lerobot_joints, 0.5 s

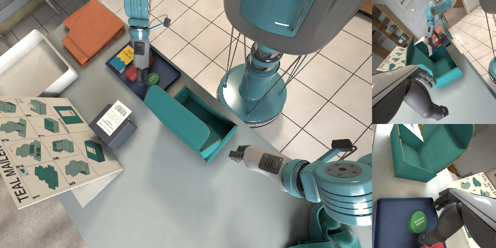R joints 20 49 -23 119 39 -68 5, 466 -275 870, 9 -15 -98, 86 50 0, 73, tips 15 3 125, 21 91 125, 4 91 125. L joints 77 47 -70 83 103 -68 -50, 533 208 953, 0 0 -100, -19 98 0, 61, tips 15 -8 124, 21 -85 126, 4 -85 125. Torso joints 311. Base. Camera 633 161 1463, -14 -30 -94, -61 78 -15
{"right_j1.pos": 20.2, "right_j2.pos": 49.3, "right_j3.pos": -23.3, "right_j4.pos": 119.3, "right_j5.pos": 38.7, "right_j6.pos": -68.1, "right_j7.pos": 5.2, "right_grip.pos": 76, "right_thumb_x.pos": 15.0, "right_thumb_y.pos": 2.9, "right_thumb_z.pos": 124.6, "right_index_x.pos": 21.2, "right_index_y.pos": 91.0, "right_index_z.pos": 125.1, "right_middle_x.pos": 3.7, "right_middle_y.pos": 91.5, "right_middle_z.pos": 125.5, "left_j1.pos": 76.7, "left_j2.pos": 46.6, "left_j3.pos": -69.8, "left_j4.pos": 82.6, "left_j5.pos": 103.2, "left_j6.pos": -68.1, "left_j7.pos": -50.3, "left_grip.pos": 64, "left_thumb_x.pos": 15.3, "left_thumb_y.pos": -8.4, "left_thumb_z.pos": 124.2, "left_index_x.pos": 21.5, "left_index_y.pos": -84.7, "left_index_z.pos": 125.6, "left_middle_x.pos": 4.3, "left_middle_y.pos": -85.0, "left_middle_z.pos": 125.1, "t1.pos": 310.7, "forward.pos": 0.0, "left.pos": 0.0, "turn_left.pos": 0.0}

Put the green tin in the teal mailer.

{"right_j1.pos": 20.2, "right_j2.pos": 49.2, "right_j3.pos": -23.4, "right_j4.pos": 119.2, "right_j5.pos": 38.6, "right_j6.pos": -68.1, "right_j7.pos": 5.2, "right_grip.pos": 77, "right_thumb_x.pos": 15.1, "right_thumb_y.pos": 3.0, "right_thumb_z.pos": 124.5, "right_index_x.pos": 21.2, "right_index_y.pos": 90.8, "right_index_z.pos": 125.1, "right_middle_x.pos": 3.7, "right_middle_y.pos": 91.7, "right_middle_z.pos": 125.5, "left_j1.pos": 77.7, "left_j2.pos": 37.6, "left_j3.pos": -65.1, "left_j4.pos": 60.4, "left_j5.pos": 111.1, "left_j6.pos": -68.7, "left_j7.pos": -52.7, "left_grip.pos": 64, "left_thumb_x.pos": 15.8, "left_thumb_y.pos": -8.4, "left_thumb_z.pos": 124.9, "left_index_x.pos": 21.4, "left_index_y.pos": -85.0, "left_index_z.pos": 125.6, "left_middle_x.pos": 4.3, "left_middle_y.pos": -85.2, "left_middle_z.pos": 125.1, "t1.pos": 310.8, "forward.pos": 0.0, "left.pos": 0.0, "turn_left.pos": 0.0}
